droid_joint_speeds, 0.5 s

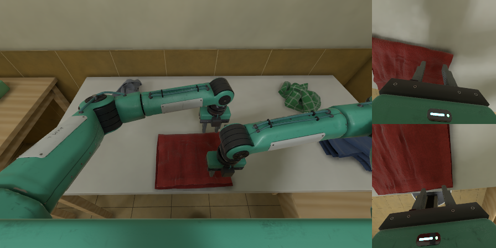R joints 78 40 -103 135 68 -79 94, 354 -117 874, 0 5 -100, 7 -100 -5, 41. L joints 70 2 -84 82 69 -94 82, 543 -105 875, 0 5 -100, 6 -100 -5, 43. Torso joints 653. Base. Head 0 52. Camera 131 -1 1437, 62 0 -79, 0 -100 0

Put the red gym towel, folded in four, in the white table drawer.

[-0.02, 0.36, 0.00, 0.08, -0.02, 0.18, -0.28, 0.63, 0.03, -0.29, -0.04, -0.34, 0.00, -0.10, -0.04, 0.61, 0.000, 0.000, 0.000, 0.000, 0.00, 0.00]
